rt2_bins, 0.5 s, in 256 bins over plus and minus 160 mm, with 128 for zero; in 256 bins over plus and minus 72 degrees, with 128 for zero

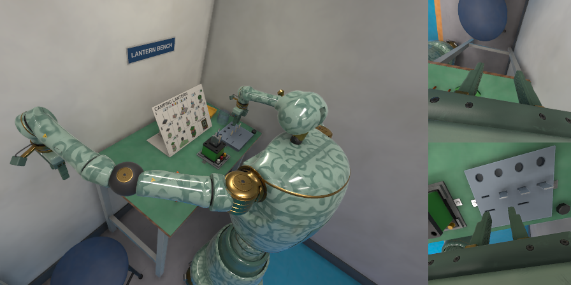R 519 -296 137, -1 0 -100, 26 -97 -1, 30. L 521 613 255, 0 0 -100, 97 25 0, 54. Base. Camera -92 611 923, 46 -57 -67, -63 -75 20

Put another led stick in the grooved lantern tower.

0 131 121 90 128 128 128 185 128 128 128 128 128 128 129 128 128 128
